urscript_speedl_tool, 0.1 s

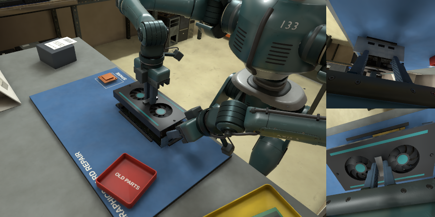R -16 452 609, -1 100 0, 65 1 -76, 13. L 70 483 506, -45 71 54, -76 0 -65, 54. Base. Camera 544, 3 63 78, 100 -5 0

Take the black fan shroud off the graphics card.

speedl(in_tool([0.000, -0.001, -0.020, 0.00, 0.00, 0.00]), a=5) # right
rq_move(254) # right
speedl(in_tool([0.003, 0.000, 0.004, 0.00, 0.00, 0.00]), a=5) # left
rq_move(128) # left
set_base([0.000, 0.000, 0.00])
